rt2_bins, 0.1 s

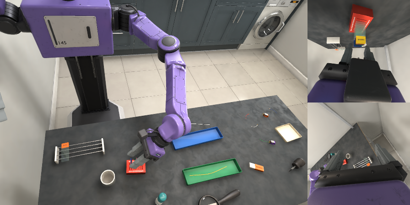R 594 -188 325, 68 7 -73, -32 -87 -38, 94. L 683 162 94, 12 -67 -73, 98 -3 19, 38. Camera 901 92 716, -57 27 -78, 26 96 13

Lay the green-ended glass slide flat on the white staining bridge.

0 128 128 128 128 128 128 0 128 128 128 128 128 128 153
